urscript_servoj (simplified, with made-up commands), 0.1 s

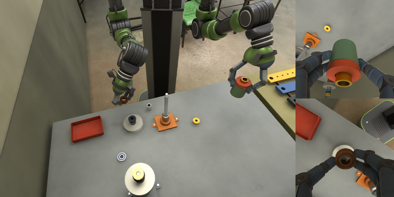R joints -26 7 104 -37 -92 -136, 500 -108 169, -9 -15 -98, -87 49 0, 29, tips 0 -23 145, 12 24 146, -12 22 147. L joints 23 -3 133 -6 -86 -141, 472 351 282, 32 -21 -92, 56 83 0, 40, tips 0 29 145, 12 -29 146, -12 -28 146. Torso joints 779. Base. Camera 951 104 776, -61 -14 -78, -15 99 -6
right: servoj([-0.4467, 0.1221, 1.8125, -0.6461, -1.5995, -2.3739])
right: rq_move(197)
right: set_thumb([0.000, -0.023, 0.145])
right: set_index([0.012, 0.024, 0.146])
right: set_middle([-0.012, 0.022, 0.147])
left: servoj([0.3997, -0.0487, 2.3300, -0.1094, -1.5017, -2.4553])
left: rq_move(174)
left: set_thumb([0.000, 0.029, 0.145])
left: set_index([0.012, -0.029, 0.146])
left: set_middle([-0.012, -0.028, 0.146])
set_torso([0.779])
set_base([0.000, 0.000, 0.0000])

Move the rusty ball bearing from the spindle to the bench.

right: servoj([-0.2968, -0.0075, 1.8079, -0.5458, -1.3541, -2.3025])
right: rq_move(226)
right: set_thumb([0.000, -0.009, 0.140])
right: set_index([0.012, 0.011, 0.143])
right: set_middle([-0.012, 0.011, 0.143])
left: servoj([0.3995, -0.0471, 2.3328, -0.1101, -1.5057, -2.4558])
left: rq_move(204)
left: set_thumb([0.000, -0.005, 0.131])
left: set_index([0.012, 0.001, 0.134])
left: set_middle([-0.012, 0.000, 0.135])
set_base([0.000, 0.000, -0.0001])
